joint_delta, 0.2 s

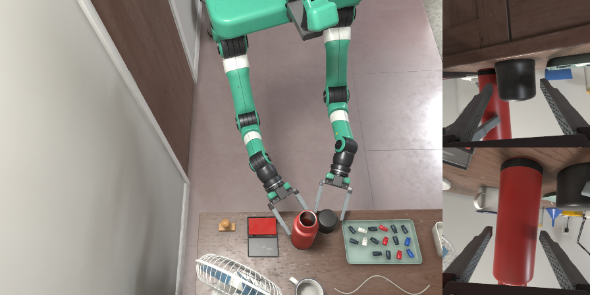R joints 3 33 85 -155 49 157, 637 -159 120, 92 27 -30, -28 96 0, 80. L joints -14 34 68 -149 37 147, 609 -37 46, 78 -53 -35, 56 83 0, 80. Torso joints 151. Base. Camera 926 -340 1293, -48 0 -88, 24 96 -13

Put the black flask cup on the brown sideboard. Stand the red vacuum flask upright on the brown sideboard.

R534409689508601520500 L532384724481608540500
